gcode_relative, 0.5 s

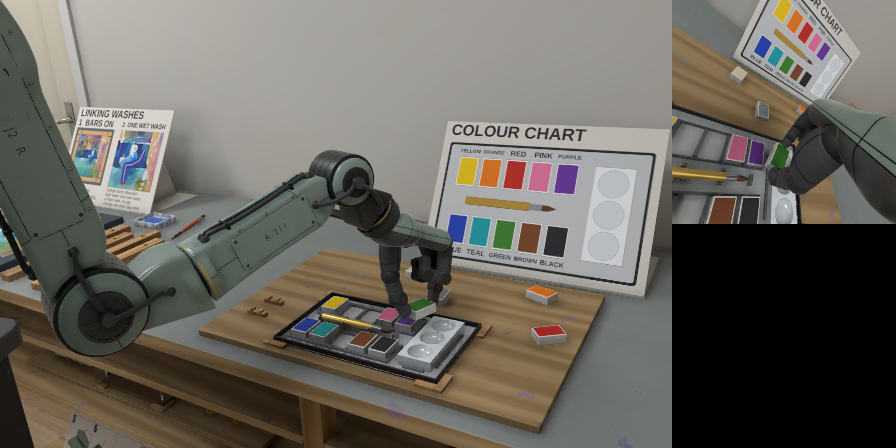R 465 -372 895, -4 -9 -99, 75 -66 3, 24, tips 20 26 148, 20 85 150, 9 54 76, -13 51 67. Camera -428 -471 1348, 91 23 -33, 21 -97 -8

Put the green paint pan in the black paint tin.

G91 G1 X-30.0 Y96.9 Z-8.2 A0.2 B0.4 C17.7 S8.1
